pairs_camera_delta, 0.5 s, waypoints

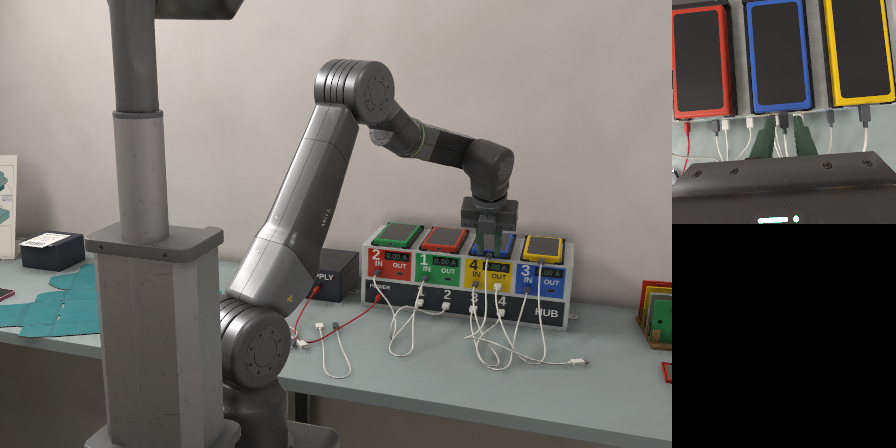R 326 52 1555, 12 76 63, 95 9 -29, 23. Base. Camera 641, 1 -96 -27

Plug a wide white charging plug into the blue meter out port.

position x=+24 y=+11 z=-62 rotation rx=+2.3 ry=+13.2 rz=+4.5 | base forward=+0 left=+0 turn_left=+0.0
